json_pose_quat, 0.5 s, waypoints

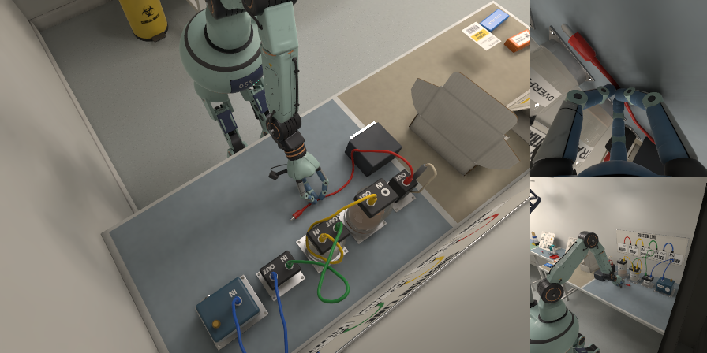R 554 -91 14, 70 0 -71, -35 87 -35, 5, tips 0 -14 147, 2 1 143, -12 7 147. Base. Camera 785 -415 991, -35 22 -91, 57 82 -2
{"arm": {"position": [0.554, -0.091, 0.014], "rotation": [0.365, -0.237, 0.895, -0.097], "gripper": 0.005, "thumb": [0.000, -0.014, 0.147], "index": [0.002, 0.001, 0.143], "middle": [-0.012, 0.007, 0.147]}, "base": [0.000, 0.000, 0.000]}

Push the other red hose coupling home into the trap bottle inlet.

{"arm": {"position": [0.509, -0.091, 0.011], "rotation": [0.362, -0.237, 0.896, -0.096], "gripper": 0.046, "thumb": [0.000, -0.021, 0.147], "index": [0.051, 0.029, 0.150], "middle": [-0.018, 0.010, 0.147]}}
